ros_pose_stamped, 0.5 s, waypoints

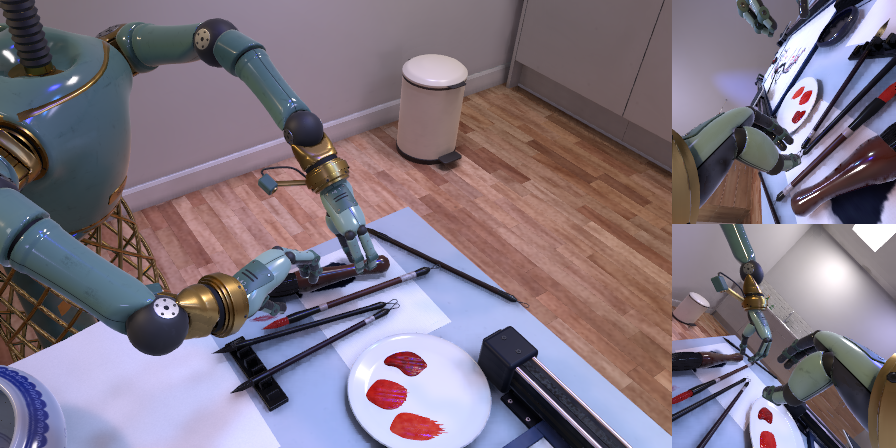R 497 -233 150, 28 46 -84, 48 69 54, 38, tips 13 14 104, 18 64 106, 3 64 105. L 550 -89 73, 26 -5 -96, -64 74 -21, 15, tips 13 -26 105, 18 -53 105, 3 -54 105. Camera 651 -715 693, -16 74 -66, 98 21 1
right_pose: {position: {x: 0.4968, y: -0.2328, z: 0.1499}, orientation: {x: 0.280, y: 0.918, z: 0.273, w: 0.067}}
right_gripper: {position: 0.0376}
right_thumb: {thumb_x: 0.0126, thumb_y: 0.0141, thumb_z: 0.1044}
right_index: {index_x: 0.0177, index_y: 0.0641, index_z: 0.1057}
right_middle: {middle_x: 0.0034, middle_y: 0.0645, middle_z: 0.1050}
left_pose: {position: {x: 0.5498, y: -0.0891, z: 0.0726}, orientation: {x: -0.352, y: 0.926, z: -0.071, w: 0.116}}
left_gripper: {position: 0.0150}
left_thumb: {thumb_x: 0.0129, thumb_y: -0.0256, thumb_z: 0.1045}
left_index: {index_x: 0.0177, index_y: -0.0529, index_z: 0.1053}
left_middle: {middle_x: 0.0035, middle_y: -0.0536, middle_z: 0.1055}

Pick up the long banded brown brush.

right_pose: {position: {x: 0.4838, y: -0.2298, z: 0.1492}, orientation: {x: 0.146, y: 0.948, z: 0.262, w: 0.103}}
right_gripper: {position: 0.0381}
right_thumb: {thumb_x: 0.0123, thumb_y: 0.0136, thumb_z: 0.1048}
right_index: {index_x: 0.0177, index_y: 0.0643, index_z: 0.1057}
right_middle: {middle_x: 0.0034, middle_y: 0.0646, middle_z: 0.1054}
left_pose: {position: {x: 0.5553, y: -0.0954, z: 0.0625}, orientation: {x: -0.331, y: 0.927, z: -0.004, w: 0.174}}
left_gripper: {position: 0.0151}
left_thumb: {thumb_x: 0.0127, thumb_y: -0.0255, thumb_z: 0.1042}
left_index: {index_x: 0.0177, index_y: -0.0533, index_z: 0.1058}
left_middle: {middle_x: 0.0035, middle_y: -0.0533, middle_z: 0.1055}
